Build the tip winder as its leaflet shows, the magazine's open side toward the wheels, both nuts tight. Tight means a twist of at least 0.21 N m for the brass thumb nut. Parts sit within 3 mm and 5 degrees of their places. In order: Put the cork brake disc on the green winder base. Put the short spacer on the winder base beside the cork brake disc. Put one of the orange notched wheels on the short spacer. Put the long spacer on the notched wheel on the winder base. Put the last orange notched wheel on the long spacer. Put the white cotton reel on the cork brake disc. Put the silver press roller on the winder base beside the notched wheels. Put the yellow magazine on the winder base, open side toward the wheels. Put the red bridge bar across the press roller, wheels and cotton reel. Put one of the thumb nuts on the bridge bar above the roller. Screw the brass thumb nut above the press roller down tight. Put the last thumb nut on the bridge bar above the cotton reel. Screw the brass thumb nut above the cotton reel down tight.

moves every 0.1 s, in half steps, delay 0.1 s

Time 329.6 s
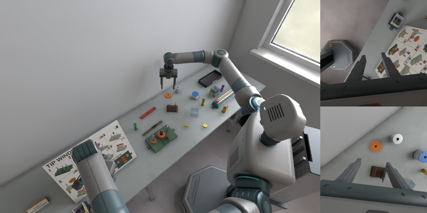C551 R511742496500600499600500494082e596674495 L438699309500600500402500520050e492632243

R510590547e497532501
R505582524
R504556509
hold
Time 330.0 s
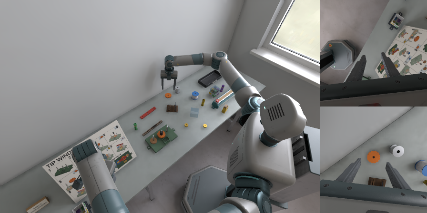C551 R512755504500600499600500494082e597678496 L437700309500600500402500520050e492632242

hold
hold
R501498498
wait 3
R500496496
hold
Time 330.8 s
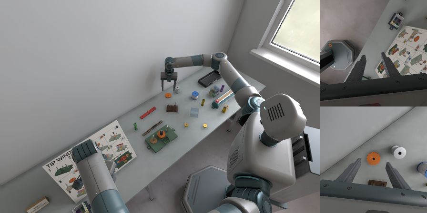C551 R512757504500600500600500494082e597680496 L438700309500600500402500520050e492632242

R498496495
hold
hold
hold
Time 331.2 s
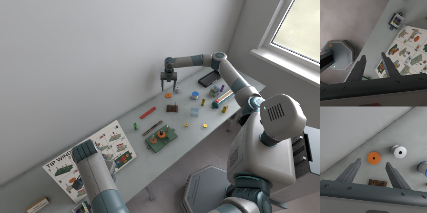C551 R512757504500600500600500494082e597680496 L438700309500600500402500520050e492632242

hold
R503520499
R504542498
R504570498
R504582498
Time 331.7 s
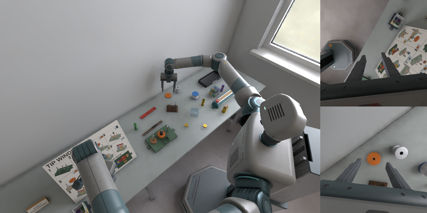C551 R512761504500600500600500494082e596681496 L438700309500600500402500520050e492632242

R504576498
R504562498
R504538498
R501518498
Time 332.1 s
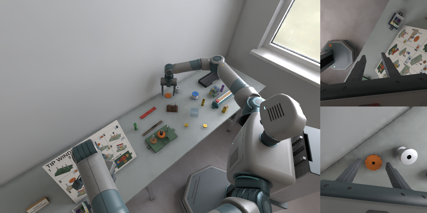C551 R512772504500600500600500494082e595686495 L437700309500600500402500520050e492632242

hold
R501500498500500500469
hold
hold
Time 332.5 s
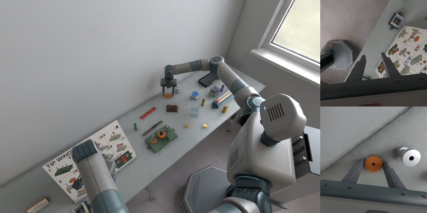C551 R512774504500600500600500494057e595687495 L438700309500600500402500520050e492632242

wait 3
R501474498
R501448498
R501408498
R502380497e503450502 Le497502505
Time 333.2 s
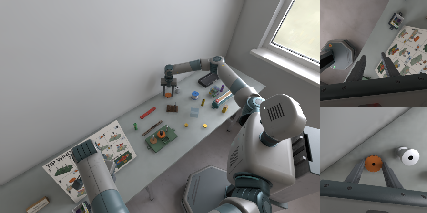C551 R512772504500600500600500494057e595686495 L437700309500600500402500520050e492632242

R501358494e504442500
R500352484e497438498
R495366451
R491390419501498498500
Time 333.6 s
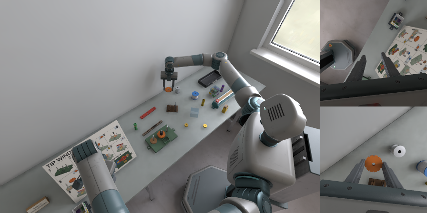C551 R512753503499600500600501494057e597678496 L438700309500600500402500520050e492632242

R485428384501496498500
R482460361
R480484349500496500500
R478494343498496499500e445490483
